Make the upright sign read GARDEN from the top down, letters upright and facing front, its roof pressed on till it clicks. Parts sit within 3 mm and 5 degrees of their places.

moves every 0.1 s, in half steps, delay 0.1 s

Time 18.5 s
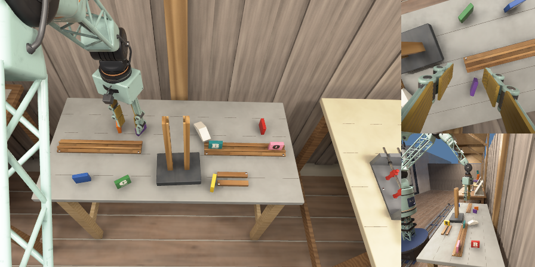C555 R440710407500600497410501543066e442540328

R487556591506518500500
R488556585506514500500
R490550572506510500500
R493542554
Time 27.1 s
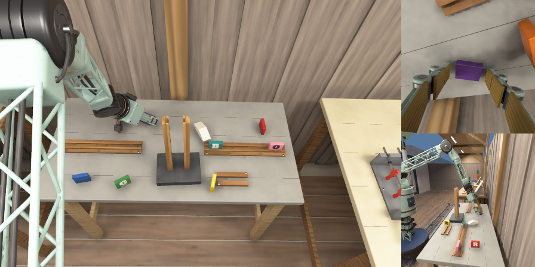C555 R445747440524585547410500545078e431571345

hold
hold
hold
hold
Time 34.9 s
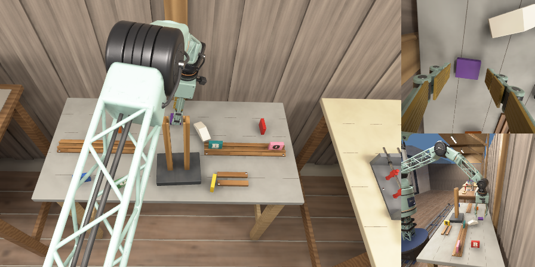C555 R479740443493600501500501400078e470584349

R484484501499498440500
R484494501499500440500
R484496501499500440500
R484500501498500438500
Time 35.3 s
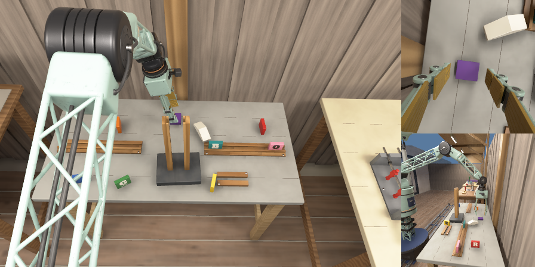C555 R476737443532595501501500400078e448583351

R484500501499500442500
R486498502499498448500
R490498501501498460500
R492502502500500473500
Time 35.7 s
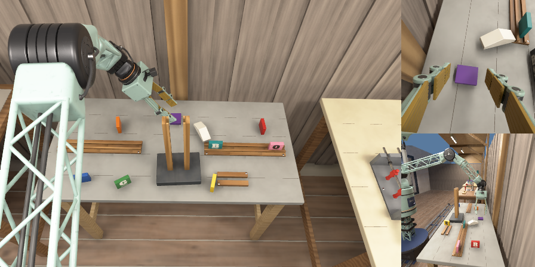C555 R473737443561579501501500400078e430593353

R496502499501500483500
hold
hold
hold
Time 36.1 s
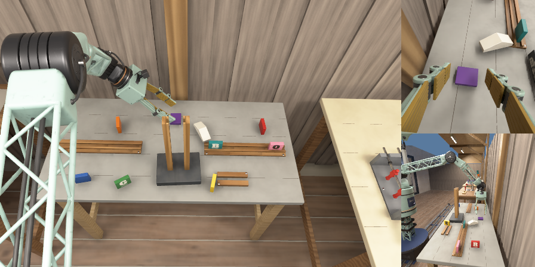C555 R472737443567575501501501400078e427596354

hold
R504510501
R506522500
R510532499
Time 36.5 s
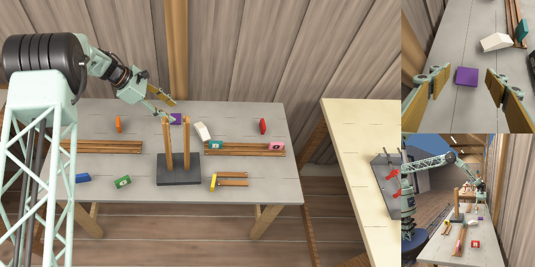C555 R473740443567574501501500400078e427598355

R510534499
R509530502500500500500
R506524500
R504516501
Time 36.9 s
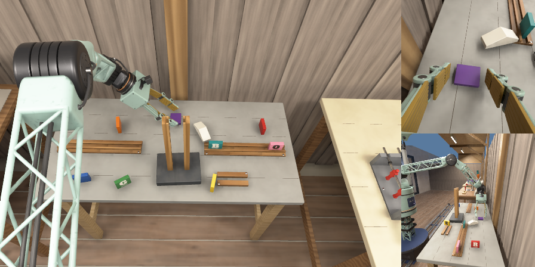C555 R475746443567574500501500400078e428604356

R504508501
R502504499
hold
hold
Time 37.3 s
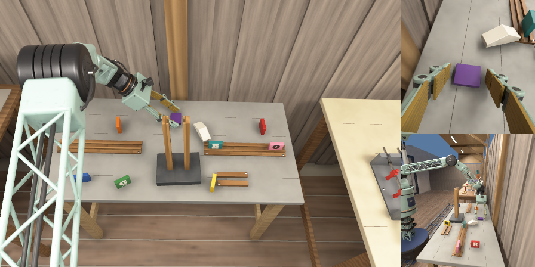C555 R475747443567574501501500400078e428605356

R498498501500500500465
hold
R500500500
hold
hold
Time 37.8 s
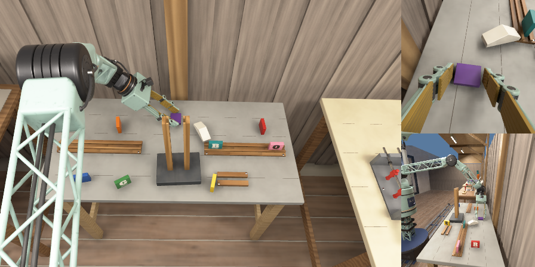C555 R475747443567574501501500400055e428604356

hold
hold
hold
R502488499
R504476499501500504500
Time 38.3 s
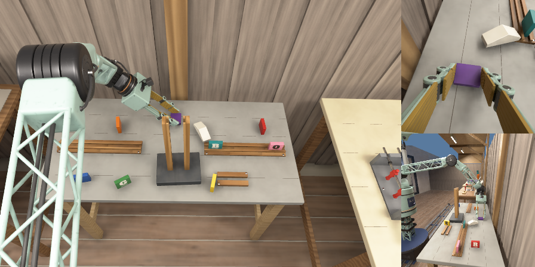C555 R475746443567574501501500400055e428604356

R504474499501502518500
R506482498502504535500
R508486500505506551500
R508488498506506561500
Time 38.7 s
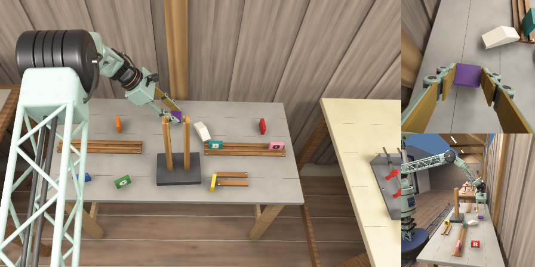C555 R476742443551586502498503400055e438591353

R508488500506506563500
R509488502505506559500
R511490501506506555500
R510494499503506553500
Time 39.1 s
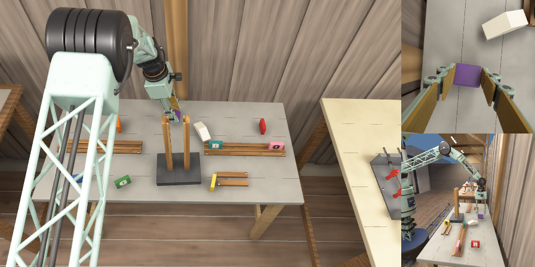C555 R478740443515599504493505400055e458580349

R511494501503506553500
R511492501504504555500
R513494500504504557500
R513494502504506555500
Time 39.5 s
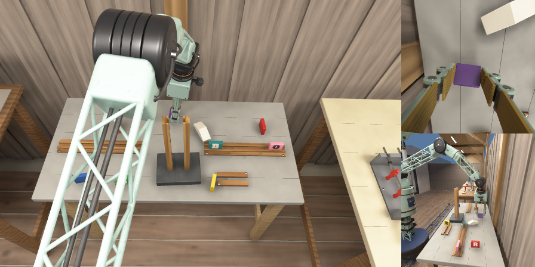C555 R480738442480598506487503401055e478582347

R513496500503506553500
R513498500502504543500
R513502500502502529500
R508504500503502516500
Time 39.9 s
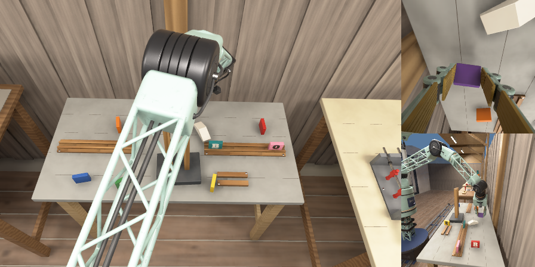C555 R482738442453588507484500401055e493592347

hold
hold
hold
hold
R502502499499500504500
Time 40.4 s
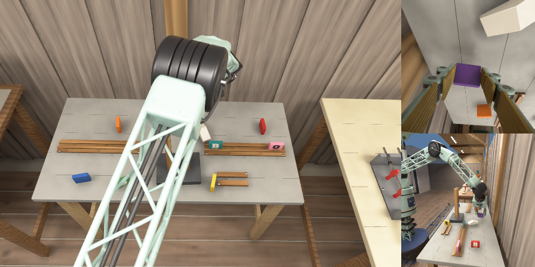C555 R483738442451586509483501401055e495593346

R502508499500500515500
R504516499503500524500
R504516501507500529500
R502516499507500531500
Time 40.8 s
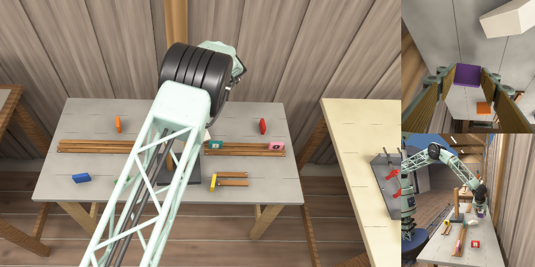C555 R483740442442581509484499401055e502601347

R502514501507500529500
R502514499505500525500
R502514499503502516500
R500516500502502508500
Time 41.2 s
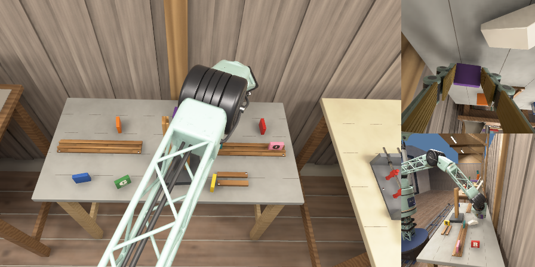C555 R484743442428569511484500401055e509614346

R498514501
R500510500501500502523
R502504499500500500500
hold
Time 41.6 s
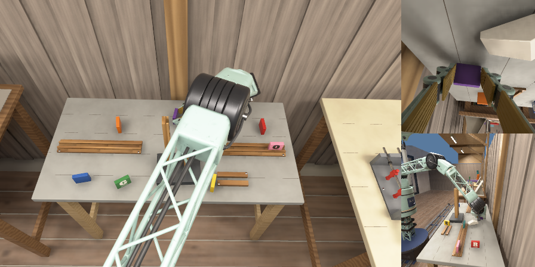C555 R484746442426567512484500401058e509617346

hold
hold
hold
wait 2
R500492500498502494500
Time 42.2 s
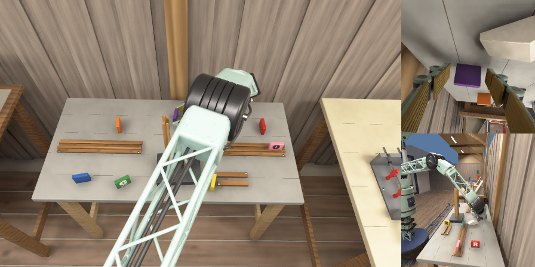C555 R484746442427567512484500401078e509616346

R498482501494504487500
R496468499484512480500
R496464501474524474500
R496458501467534474500
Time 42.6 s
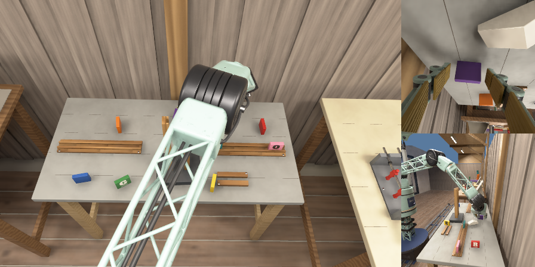C555 R483741442434575511476494403078e503603346

R494458502464540477467
R492464502466542477500
R492468500468544476500
R492474500470546476500
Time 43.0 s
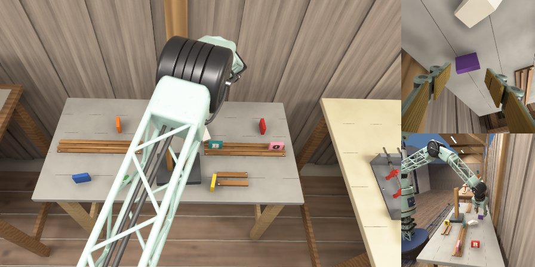C555 R482733442450586509446477419065e493587345

R494480502472546475500
R494488502474548474500
R494494502476548474500
R492500502480548475500
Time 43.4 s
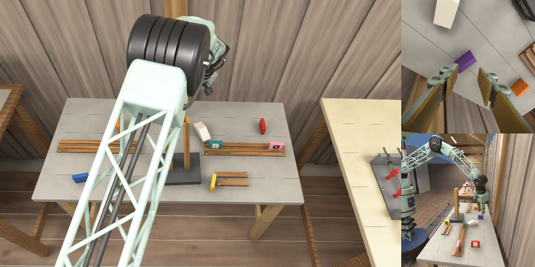C555 R481729443468595506417475450045e483580345

R492500502482550476500
R494500500484550475500
R494502500486548475500
R494502502491546476500
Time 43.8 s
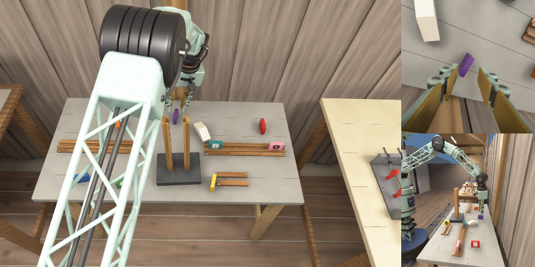C555 R479730443485599502402486487045e473577346

R494500502494540479500
R496500501495530485500
R498500501497518488500
R498500501498508492500
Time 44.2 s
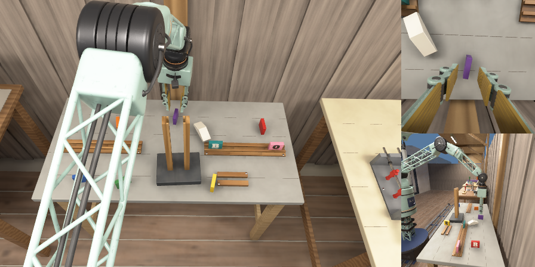C555 R478729443498600500401498514045e466577347

hold
hold
R502510499
R502520499
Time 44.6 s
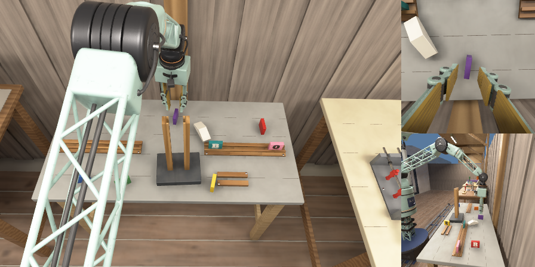C555 R478729443500600500401500516045e466578348

R500534500
R500538500
R500536500
R500528500502500499460
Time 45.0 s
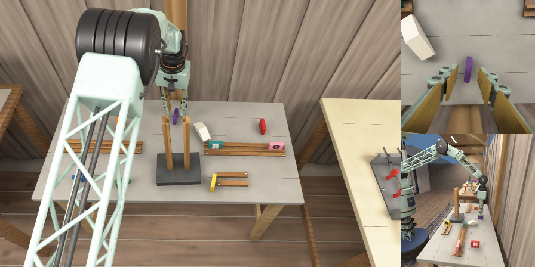C555 R478737443500600499401500516045e466583350

R500520500502500499460
R500512500500500500460
R500504500500500500460
hold
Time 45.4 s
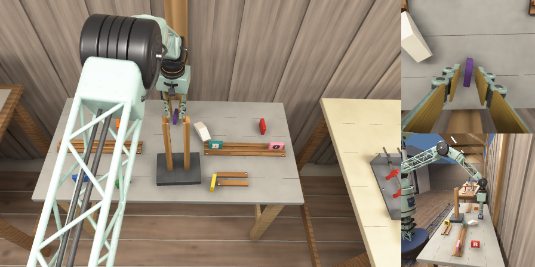C555 R478741443500600499401500516020e466585350

hold
hold
hold
hold
R500488500
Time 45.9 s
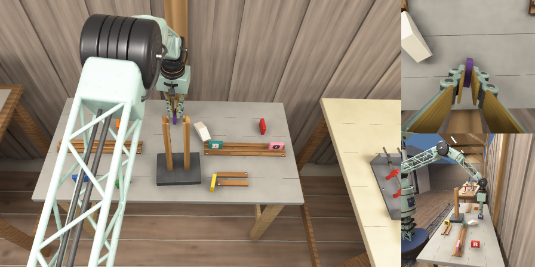C555 R478741443500600500401500516013e466585350

R500470500
R501442496
R502420487500504500500
R503396476498516501500
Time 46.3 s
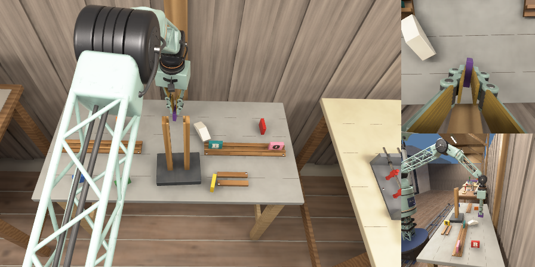C555 R478729442501600501402500517013e465575347

R502384466498530501500
R504382457496544501500
R504382451496554501500
R504384444494558502500
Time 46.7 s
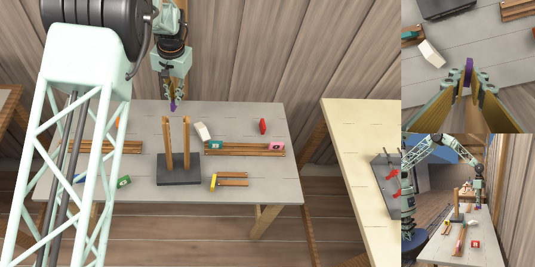C555 R479704433501600503412499547013e465552335

R505386438494558502500
R505388434494558502500
R507392431494558502500
R507396425494558502500
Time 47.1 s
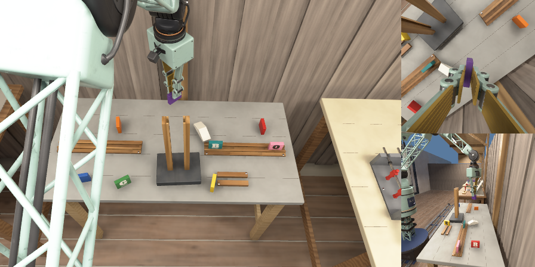C555 R480679419501600503440498580013e465531318

R507400419494558502500
R508408414494556502500
R507420412492552502500
R507438412492542502500
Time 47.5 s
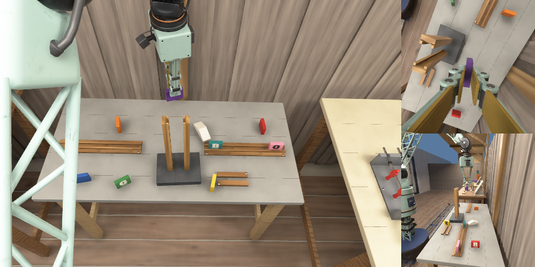C555 R482659401501600503479498598013e464513299

R507454412494530502500
R508474421494518502500
R505490434494510500500
R504504457494504500500
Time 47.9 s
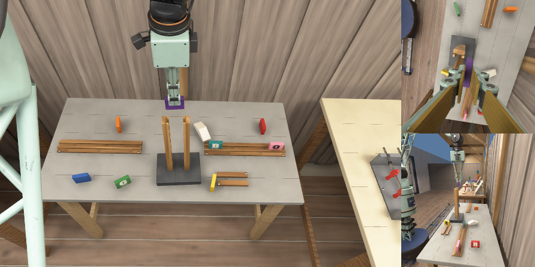C555 R484652384500600502494498600013e464503285

R503506474
R503504489
hold
hold
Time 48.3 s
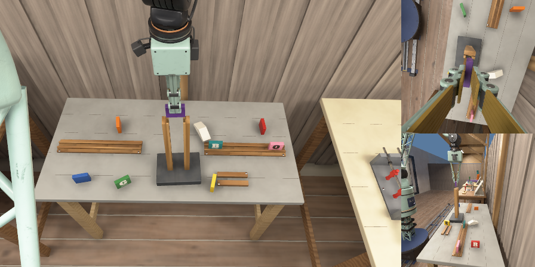C555 R484653380500600500495500600013e464502284

hold
R499508498
R499518498
R500526500
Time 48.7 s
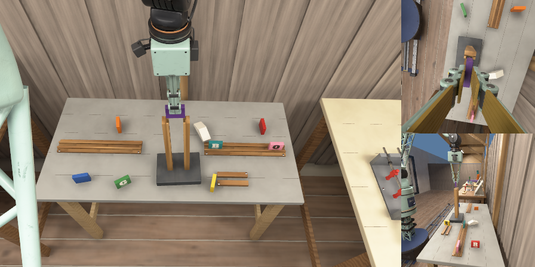C555 R484655380500600500495500600013e464503285

R500528500
R500532500
R500538500
R500554500
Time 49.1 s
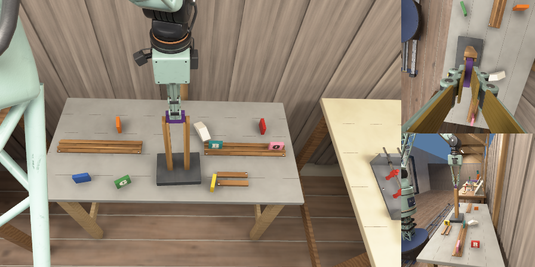C555 R484662380500600499495501600013e465505289

R500568500498500501500
R499582502485500500500
R499586504472500498508
R499588504463500496500
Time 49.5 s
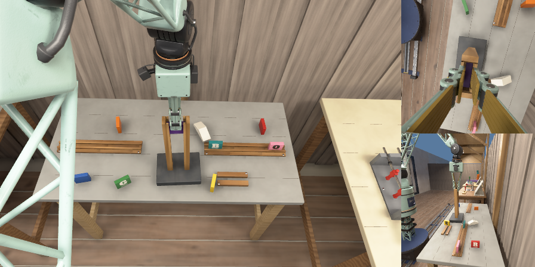C555 R484679380500599489494511599013e467516303

R499584504463500496500
R499580504468500497505
R499580504470500498500
R499582504474500497500
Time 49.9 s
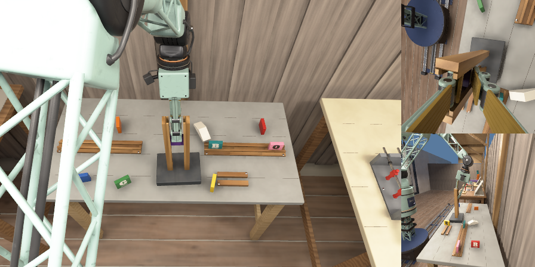C555 R484696382502593463495537593017e468539325

R501590502483500499500
R501594502
R500592500500500500500
R500584500
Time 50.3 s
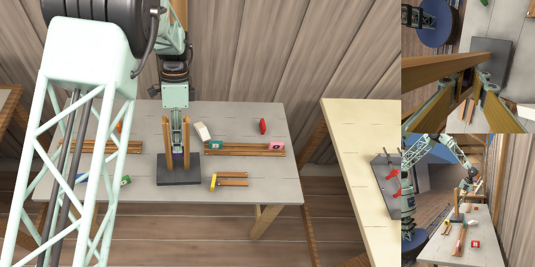C555 R484715382502590456495544590017e469556336

R500574500
R500560500
R500548500
R500538500
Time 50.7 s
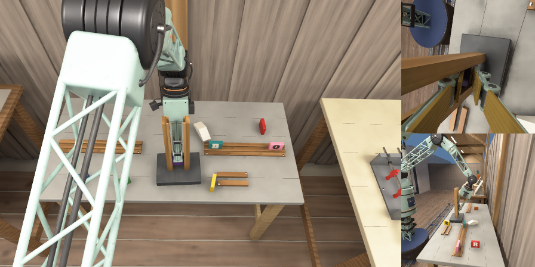C555 R484729382502590456495544590017e469565341

R500528500
R500516500498500499527
R500508500
hold
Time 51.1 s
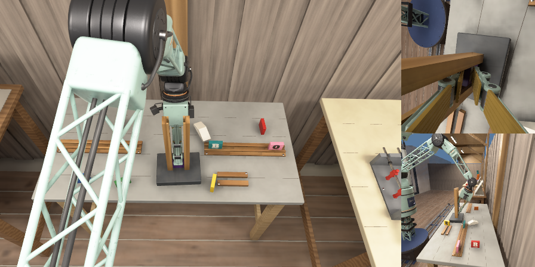C555 R484733382503590456495544590028e469568343

hold
hold
hold
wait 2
R500488500
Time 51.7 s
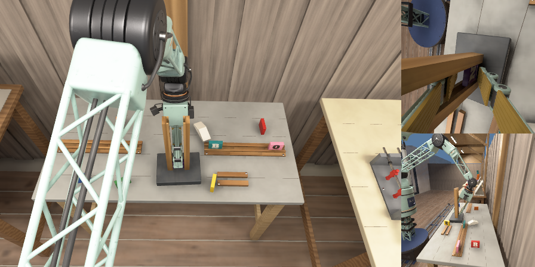C555 R484733382503590456495545589045e469568343

R500472500
R500444500
R500422500
R500400500
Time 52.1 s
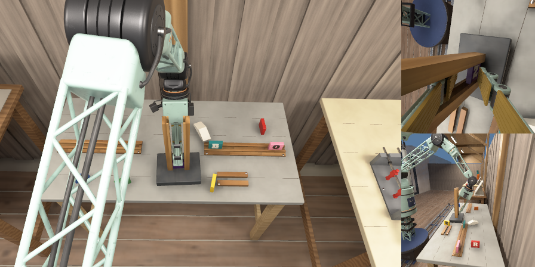C555 R484724382503590456495544590045e469560339

R500394500501500502500
R501406496511500503500
R501424496526500503500
R500438494534500502500
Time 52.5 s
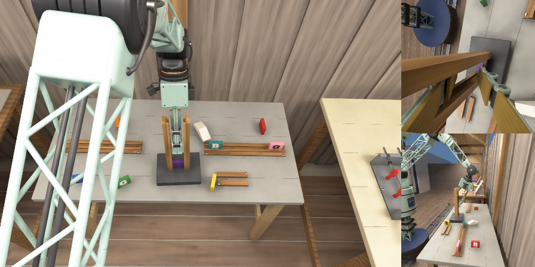C555 R484704382502593463495537593045e468541326

R500446494538500501500
R500448494538500503500
R500446494535500504500
R503446489528502502500
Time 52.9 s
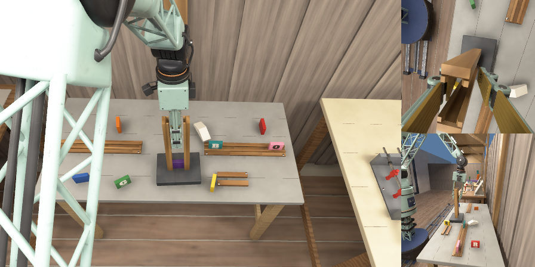C555 R484692380501600491494509599045e468520307

R503454474
R503464453502500501500
R504476430
R504484409
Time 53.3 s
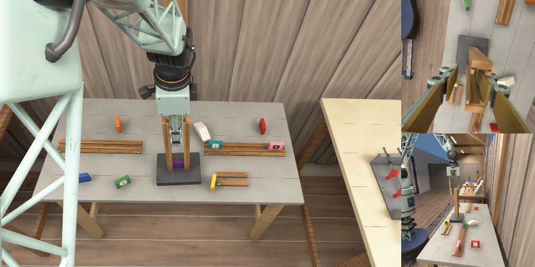C555 R484683373500600501494499600045e467509293

R503492413
R508500429
R521508450
R536520473
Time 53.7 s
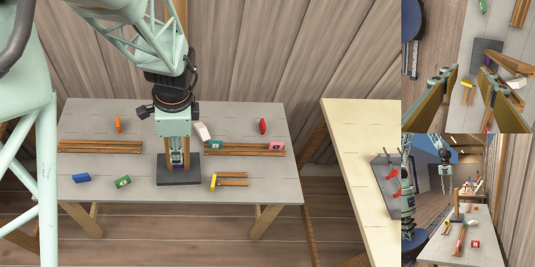C555 R486681355500600502494498600045e469503284

R555544494
R565562510498496499500
R563570517498482499500
R551566518499468498500
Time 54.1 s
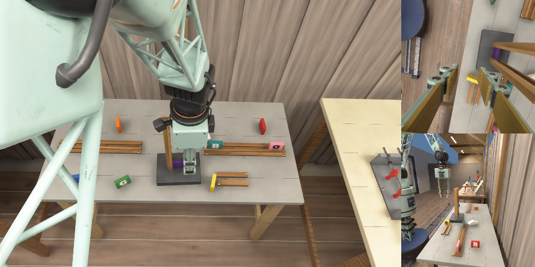C555 R498692354499600500491500600045e479511293

R541556517501454498500
R529546514501446498500
R527540513503442497500
R525542513503442497500
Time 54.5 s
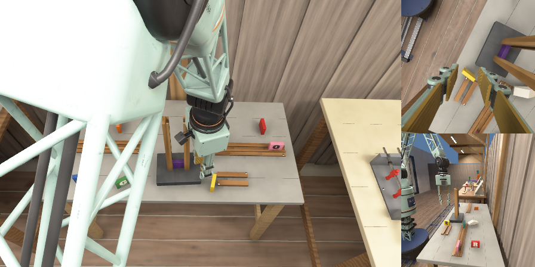C555 R506704358499600499457500590045e486519301

R524542512501444498500
R523542514501444498500
R522544512502444499500
R522544510502444499500
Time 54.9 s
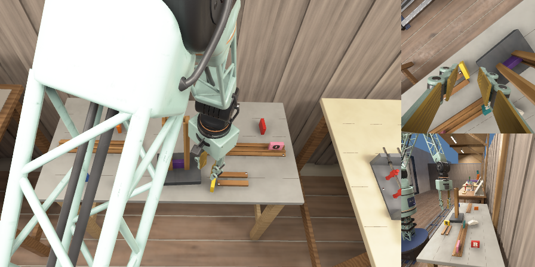C555 R512713361500600499422500563045e491527308

R520546511502446499500
R518544511502450499500
R515546508501462498500
R512542507501476498500
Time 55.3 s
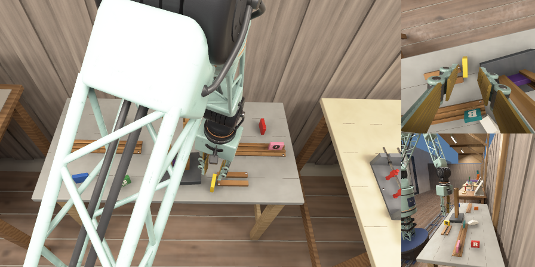C555 R516723363499600499404499528045e495535314

R507532504
R505520503502498499500
hold
R500502500
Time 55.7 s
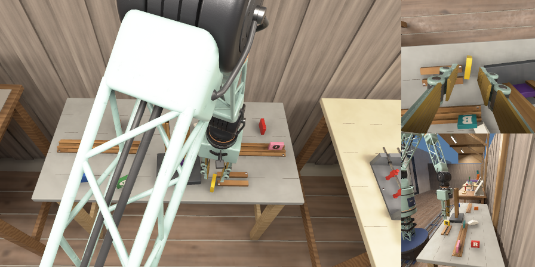C555 R518730364500600499402500520045e497539316

hold
hold
R500510500
R500520500
